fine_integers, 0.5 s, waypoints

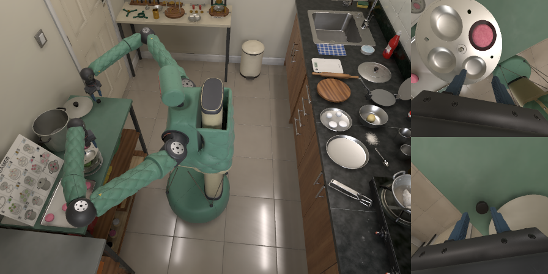R 729 -306 840, 0 1 -100, 43 90 1, 48. L 574 206 940, 0 0 -100, -71 -71 0, 58. Base. Camera -198 1069 2274, 7 -60 -80, -100 -9 -2
72928,-30615,83997,-6872,-30653,-105,4836,57411,20551,94046,-29041,11980,-65,5779,0,0,0

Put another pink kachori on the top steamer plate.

72960,-30534,83978,-6869,-30642,-105,4836,58942,34977,92859,-29051,11981,11,5779,8,2,-6
